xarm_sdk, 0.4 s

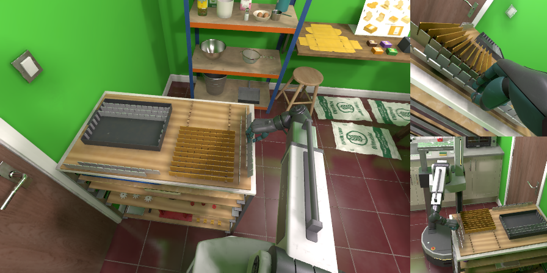R 590 68 925, -2 25 -97, -6 97 25, 6, tips 15 37 122, 24 59 122, 6 57 123, -8 31 78, -18 32 70. Base. Head 10 53. Camera 26 184 1669, 59 11 -80, 18 -98 0
arm.set_servo_cartesian([589.7, 68.1, 925.2, 165.8, -0.1, -176.6])
arm.set_gripper_position(55)
arm.move_thumb(15.0, 37.4, 121.9)
arm.move_index(23.5, 59.3, 122.2)
arm.move_middle(6.1, 57.4, 122.8)
arm.move_ring(-8.5, 31.2, 78.1)
arm.move_little(-18.1, 32.2, 70.2)
base.move(0.0, 0.0, 0.0)
head.move(10.4, 53.5)

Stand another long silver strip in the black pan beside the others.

arm.set_servo_cartesian([589.6, 68.1, 925.2, 165.7, 0.0, -176.5])
arm.set_gripper_position(0)
arm.move_thumb(15.0, 41.9, 120.4)
arm.move_index(23.5, 58.4, 122.4)
arm.move_middle(6.1, 54.9, 121.8)
arm.move_ring(-8.5, 30.2, 74.1)
arm.move_little(-17.0, 31.7, 66.7)
base.move(0.0, -0.2, 0.0)
